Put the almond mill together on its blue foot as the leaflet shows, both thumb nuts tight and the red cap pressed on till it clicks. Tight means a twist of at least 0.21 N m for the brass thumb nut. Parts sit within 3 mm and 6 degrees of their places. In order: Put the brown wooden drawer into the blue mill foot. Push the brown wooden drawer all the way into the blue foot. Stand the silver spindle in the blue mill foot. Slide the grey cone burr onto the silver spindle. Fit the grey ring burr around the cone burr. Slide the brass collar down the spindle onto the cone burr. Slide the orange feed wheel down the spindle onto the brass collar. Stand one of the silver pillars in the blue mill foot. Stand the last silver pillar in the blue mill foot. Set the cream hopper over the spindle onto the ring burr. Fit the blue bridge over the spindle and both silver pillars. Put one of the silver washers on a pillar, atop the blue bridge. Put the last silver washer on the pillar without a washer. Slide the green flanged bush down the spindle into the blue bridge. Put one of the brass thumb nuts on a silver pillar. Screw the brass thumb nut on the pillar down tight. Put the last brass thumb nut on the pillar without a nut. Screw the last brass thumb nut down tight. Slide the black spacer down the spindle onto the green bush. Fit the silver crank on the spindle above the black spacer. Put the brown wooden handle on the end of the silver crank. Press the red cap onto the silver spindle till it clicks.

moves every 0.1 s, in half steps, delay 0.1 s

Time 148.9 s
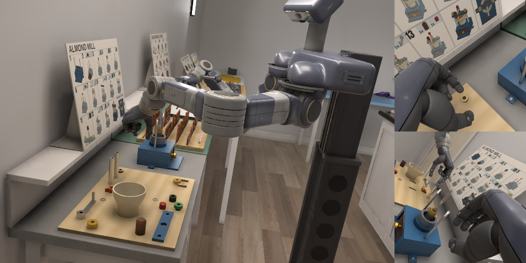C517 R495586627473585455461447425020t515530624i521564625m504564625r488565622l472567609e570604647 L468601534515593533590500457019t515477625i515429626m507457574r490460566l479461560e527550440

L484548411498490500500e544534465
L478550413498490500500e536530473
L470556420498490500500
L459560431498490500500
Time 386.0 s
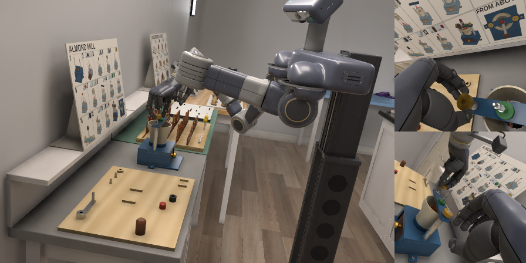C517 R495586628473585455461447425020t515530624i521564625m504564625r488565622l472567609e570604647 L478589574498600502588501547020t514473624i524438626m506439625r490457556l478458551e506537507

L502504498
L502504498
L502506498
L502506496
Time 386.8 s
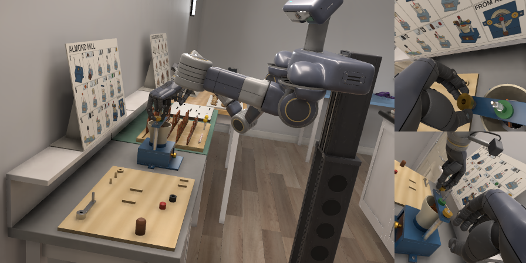C517 R495586628473585455461447425020t515530624i521564625m504564625r488565622l472567609e570604647 L478591574498600502588501547020t514473624i524438626m506439625r490457556l478458551e505538507

L502510498
L502510498e500500502
L502506498500504502500
L502502498500526502500
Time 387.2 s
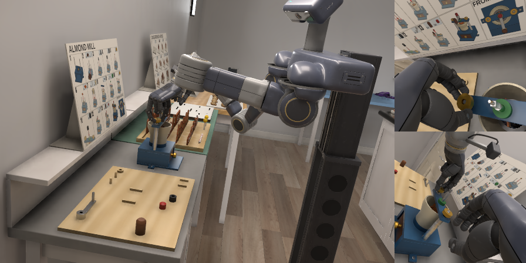C517 R495586628473585455461447425020t515530624i521564625m504564625r488565622l472567609e570604647 L478593574497600502589502546020t515473624i524438626m506439625r490457556l478458551e505538507

L502500496500548500500
L500500496500558500500e496496442
L500500498500562500500
L502500498500562500500
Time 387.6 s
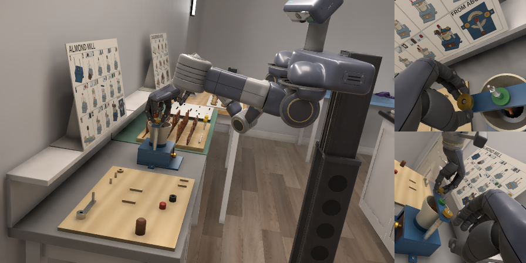C517 R495586628473585455461447425020t515530624i521564625m504564625r488565622l472567609e570604647 L478593574498600502600502507020t516474625i524438626m506439625r490457556l478458551e504538496

L502500498502556500500e502504442
L502500498502536500500
hold
hold
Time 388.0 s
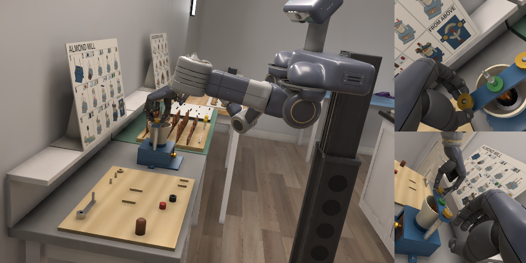C517 R495586628473585455461447425020t515530624i521564625m504564625r488565622l472567609e570604647 L478593574499600503598502480020t516473625i524438626m506439625r490457556l478458551e505538487

Lt500488497i499508497m500503498
Lt500496499i500503499m500501499
Lt500501500i500499500m500499500
L502500498t500502500i500498500m500498500
Lt500503500i499497500m500497500
Lt500504500i499496500m500496500
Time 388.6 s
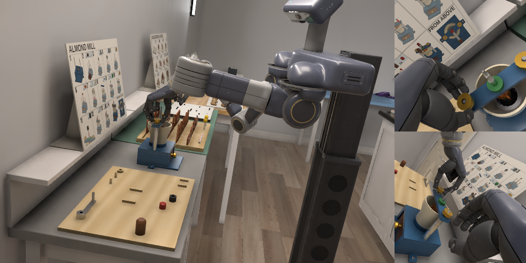C517 R495586628473585455461447425020t515530624i521564625m504564625r488565622l472567609e570604647 L478593574499600503598502480024t516476625i524436626m506437625r490457556l478458551e505538487

Lt500510500i500487500m500487500r500502504l501502502
Lt500517500i500481500m500480500r500501504l500501503
Lt500517500i500480500m500479500r500502507l501502506
Lt500510500l500501504
